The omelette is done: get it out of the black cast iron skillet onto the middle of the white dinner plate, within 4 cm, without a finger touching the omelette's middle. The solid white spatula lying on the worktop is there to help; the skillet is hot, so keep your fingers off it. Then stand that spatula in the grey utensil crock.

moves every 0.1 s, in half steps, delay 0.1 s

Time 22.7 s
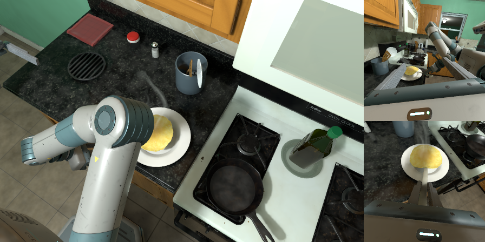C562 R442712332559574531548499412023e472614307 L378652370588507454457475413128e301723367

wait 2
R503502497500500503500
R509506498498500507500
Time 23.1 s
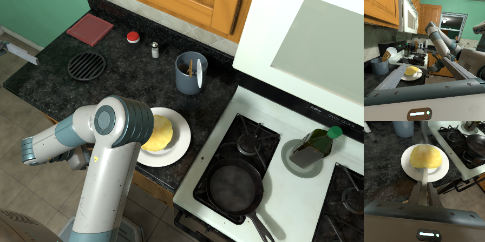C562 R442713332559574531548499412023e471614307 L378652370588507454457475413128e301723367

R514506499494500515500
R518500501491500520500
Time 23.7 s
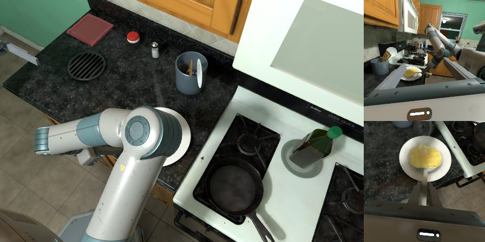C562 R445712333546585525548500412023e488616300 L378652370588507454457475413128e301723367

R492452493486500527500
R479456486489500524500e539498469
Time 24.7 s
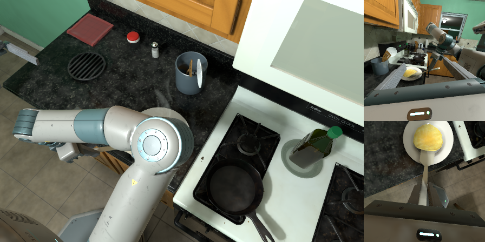C562 R428697324524596513548500412023e491610294 L378652370588507454457475413128e301723367

R530444509462462487500e503514510
R568456530448446483500e510538525
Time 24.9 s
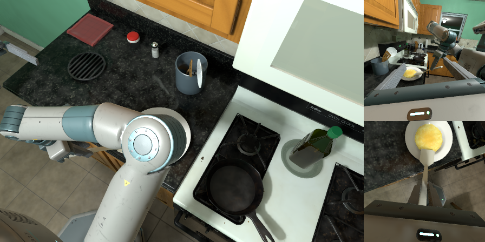C562 R426692322525596510552496415023e489608294 L378652370588507454456475413128e301723367

R598466549437432476500e504552537
R612468559432422473500e491552543
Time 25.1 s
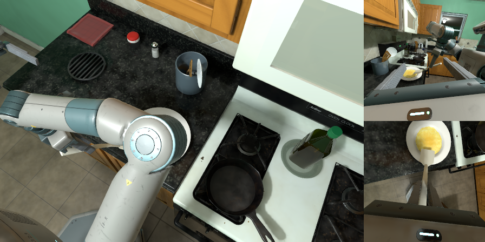C562 R430688325528596500563481425023e490611295 L378652370588507454457475413128e301723367

R611466565434418469500e474542544
R604464565438420468500e455506531
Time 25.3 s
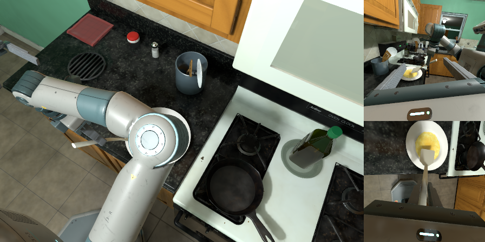C562 R440685330536592488576463446023e490615298 L378652370588507454457475413128e301723367

R596462569441422468500e433470515
R591456575444424468500e418448507
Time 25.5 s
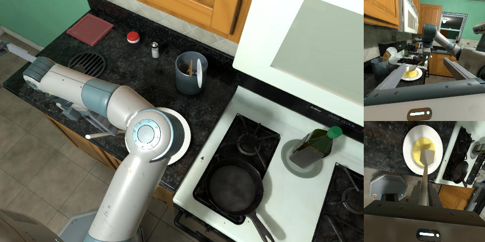C562 R448683336548586481582449474023e487617302 L378652370588507454457475413128e301723367

R584448586445420467500e411450505
R580438597444416465500e410454506
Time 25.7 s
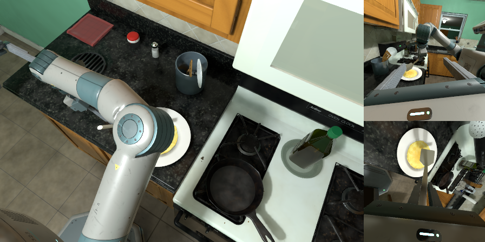C562 R456679342559578479580439502023e480613302 L378652370588507454457475413128e301723367

R574430608443412464500e405452500
R565420617443408461500e416460498
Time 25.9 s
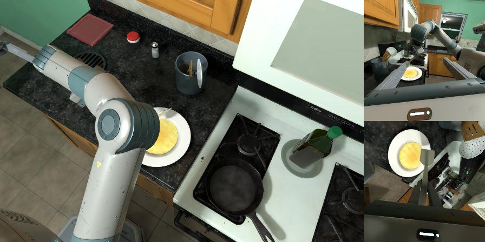C562 R463675350571568482570435530023e473609303 L378652370588507454457475413128e301723367

R556412624443406461500e439472495
R547408632443404461500e464480493
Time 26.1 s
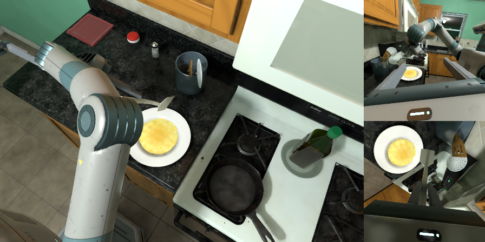C562 R469669360581558491552437558023e466605302 L378652370588507454457475413128e301723367

R538408634444406463500e484482490
R529414628448412464500e497480484
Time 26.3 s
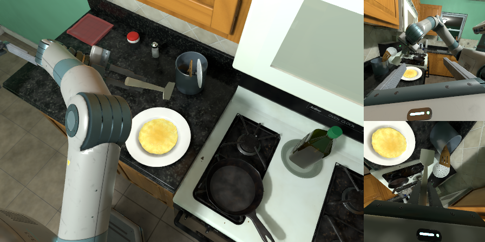C562 R473662371587549505527444579023e462603301 L378652370588507454457475413128e301723367

R520424612458424470500
R513440587468440477500
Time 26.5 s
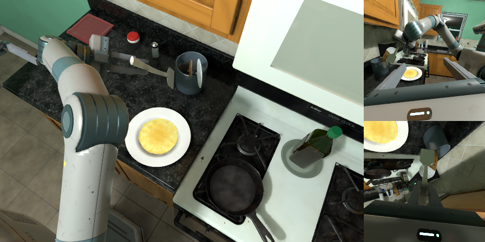C562 R475655383588542521499457590023e462601300 L378652370588507454457475413128e301723367

R508458558479458483500
R505476532490474490500
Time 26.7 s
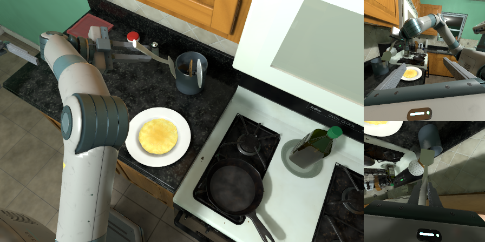C562 R477649391586539533479468592023e463600299 L378652370588507454457475413128e301723367

R503488513
R500494503
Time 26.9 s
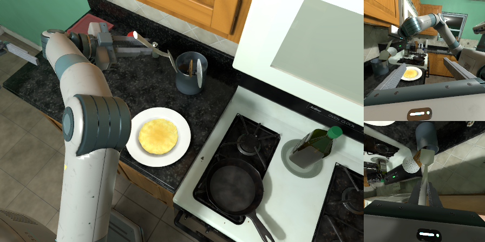C562 R477647395584537539470473591023e464599298 L378652370588507454457475413128e301723367

R499496498500498500500
hold
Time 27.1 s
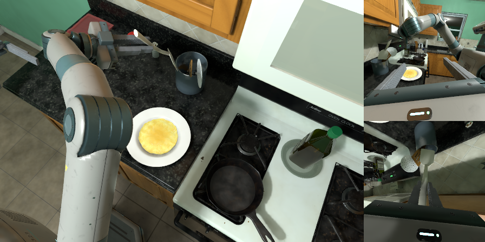C562 R477646396584537541467473591023e464599297 L378652370588507454457475413128e301723367

R500498497498500501500
hold
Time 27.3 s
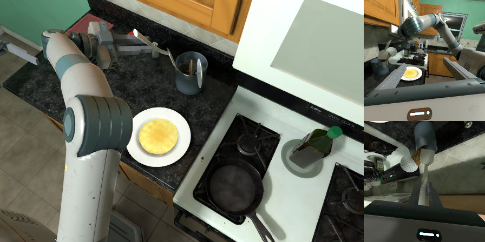C562 R477646396583537541467474591023e464599297 L378652370588507454457475413128e301723367

hold
R508502501
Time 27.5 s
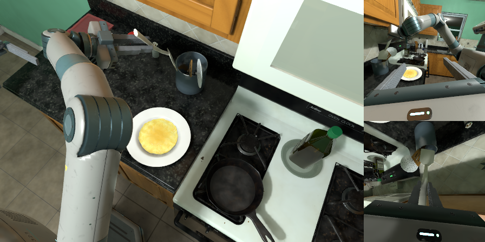C562 R477646396583538541467474591023e464599297 L378652370588507454457475413128e301723367

R516506507
R532516518
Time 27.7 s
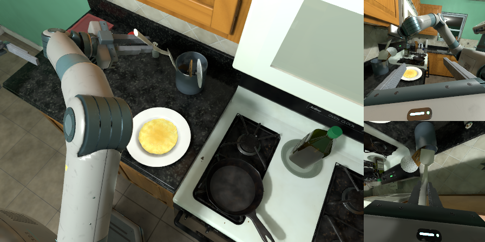C562 R477647396583538541467474591023e464599298 L378652370588507454457475413128e301723367

R543526527500500503500
R548538534498500504500
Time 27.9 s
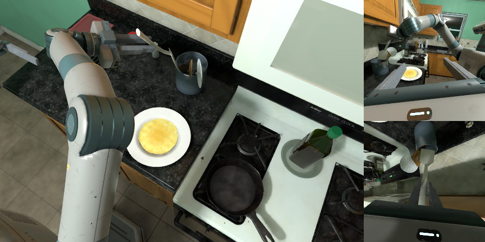C562 R480648397583538540468474591023e465600298 L378652370588507454457475413128e301723367

R546546535494500505500
R539556533491500508500
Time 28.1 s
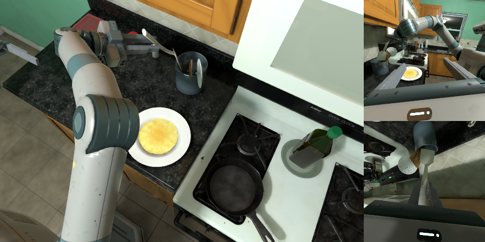C562 R484651401583539540468474591023e467603300 L378652370588507454457475413128e301723367

R532562531488500510500
R527564530486498511500
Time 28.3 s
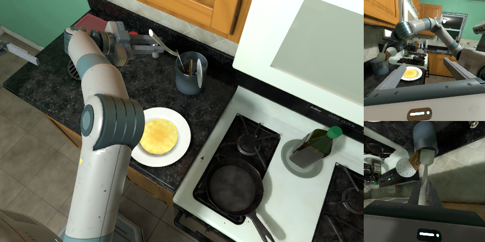C562 R487656404582542539469476592023e469607303 L378652370588507454457475413128e301723367

R525564528486498511500
R525566528486498511500
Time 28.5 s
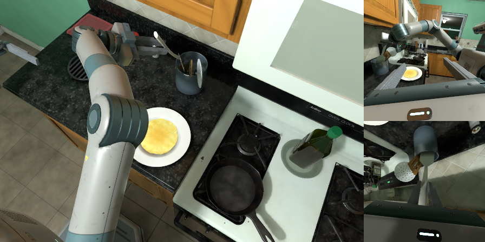C562 R490661407581546537469479593023e470611306 L378652370588507454457475413128e301723367

R525566528488500510500
R523562525488500510500
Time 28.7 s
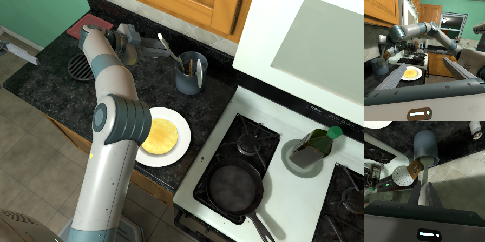C562 R492667410579550535470482594023e470616308 L378652370588507454457475413128e301723367

R522556524489500509500
R519546518491498508500
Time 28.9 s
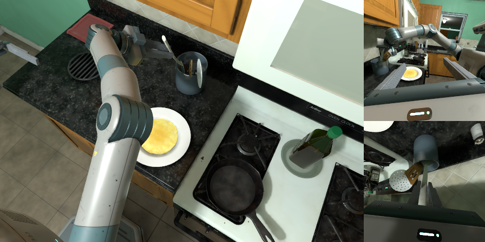C562 R494673412577554533470485594023e470621311 L378652370588507454457475413128e301723367

R516538513492498506500
R512526508
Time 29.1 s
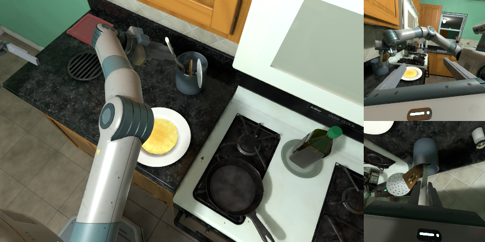C562 R495678415576557531471488595023e471625313 L378652370588507454457475413128e301723367

R507516505497500503500
R504506502
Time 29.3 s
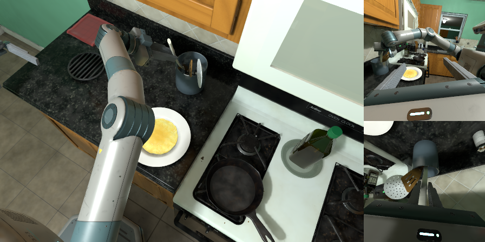C562 R497680416575559530470489595023e471627314 L378652370588507454457475413128e301723367

R502502499
hold
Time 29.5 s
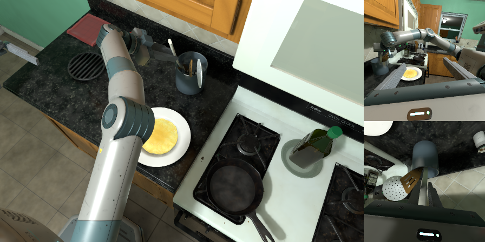C562 R497681416575560530470490595023e470629315 L378652370588507454457475413128e301723367

hold
hold
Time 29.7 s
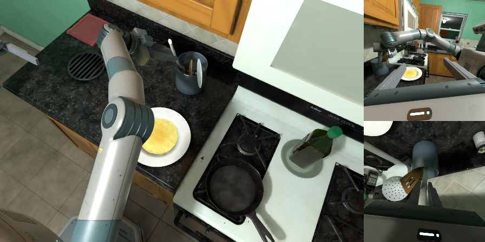C562 R497682417575560530470490595023e470629315 L378652370588507454457475413128e301723367

R502498496500500500540
R500498497500500500540
R499498496500500500540
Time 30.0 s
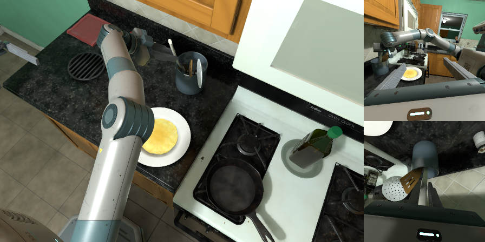C562 R497682417575560530470490595031e470629315 L378652370588507454457475413128e301723367

R499498496500500500539
hold
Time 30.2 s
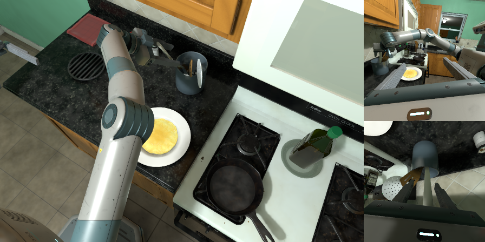C562 R497682417575560530470490595071e470629315 L378652370588507454457475413128e301723367

hold
hold
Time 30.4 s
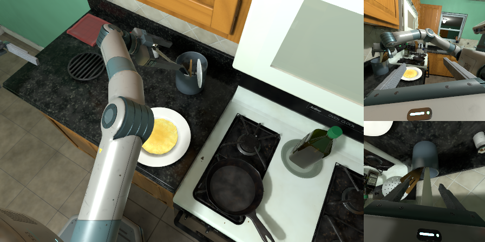C562 R497682417575560530470490595100e470629315 L378652370588507454457475413128e301723367

hold
R491496492
R479494486
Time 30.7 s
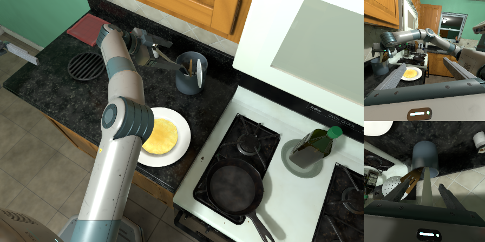C562 R497682417575560529470490595100e470629315 L378652370588507454457475413128e301723367

R453490476
R428486468
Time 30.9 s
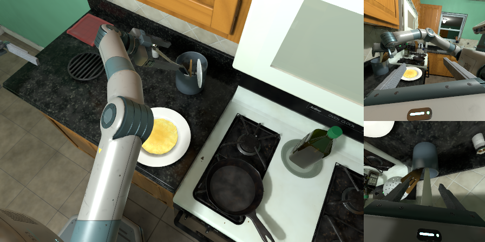C562 R495681416575560530470490595100e470628315 L378652370588507454457475413128e301723367

R407482461
R399480458
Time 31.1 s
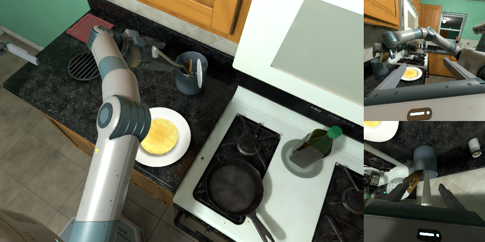C562 R488680413575559530470490595100e468626314 L378652370588507454457475413128e301723367

R399482458
R409484460
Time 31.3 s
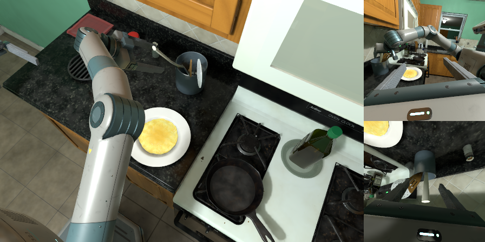C562 R479679410575559530470490595100e466623313 L378652370588507454456475413128e301723367

R431488468
R454492478
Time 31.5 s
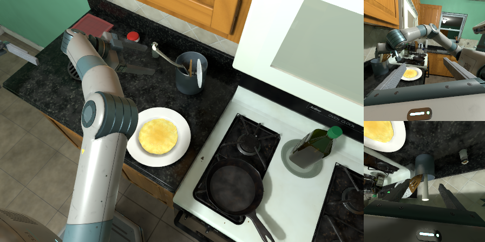C562 R471677407575559530470490595100e462620313 L378652370588507454457475413128e301723367

R479494486
R491496492
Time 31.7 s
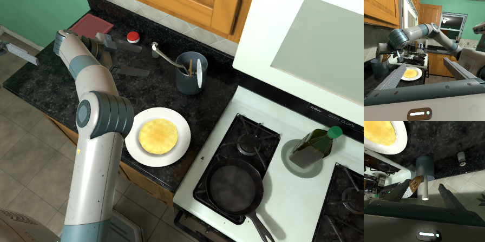C562 R468677405575559530470490595100e460619313 L378652370588507454457475413128e301723367

hold
hold
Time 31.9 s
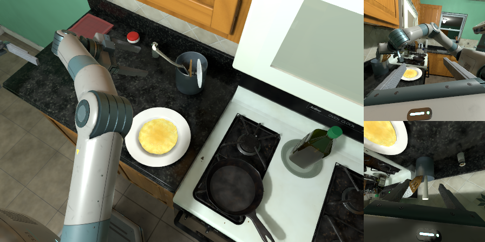C562 R467677405575559530470490595100e460619312 L378652370588507454457475413128e301723367

hold
hold
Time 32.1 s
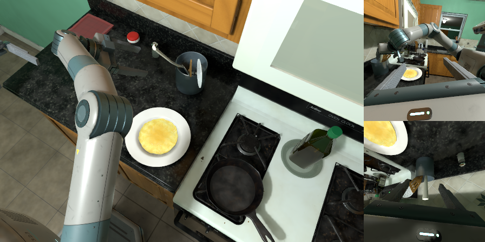C562 R467677405575560530470490595100e459618312 L378652370588507454457475413128e301723367

hold
hold
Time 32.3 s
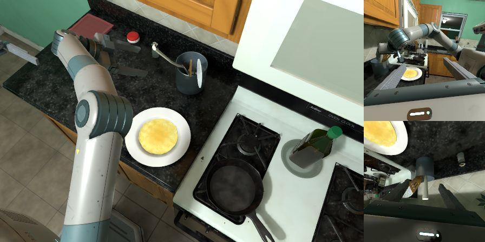C562 R467677405575560530470490595100e459618312 L378652370588507454457475413128e301723367

hold
hold
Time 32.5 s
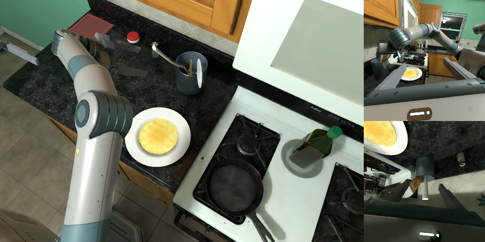C562 R467677405575560530470490595100e459618312 L378652370588507454457475413128e301723367

done
